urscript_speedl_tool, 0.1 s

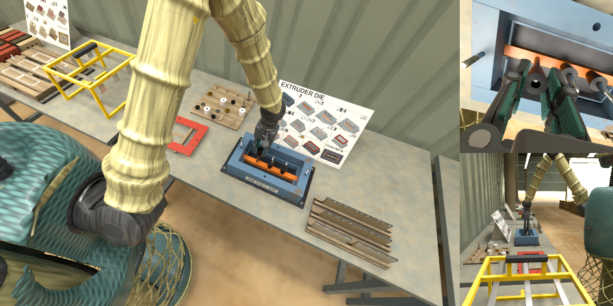R 172 730 536, 0 100 1, 90 0 -44, 27. Base. Camera 863, 4 82 57, 100 -5 0

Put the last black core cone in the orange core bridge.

speedl(in_tool([-0.003, 0.000, 0.120, 0.00, 0.00, 0.00]), a=5)
rq_move(255)
set_base([0.000, 0.000, 0.00])
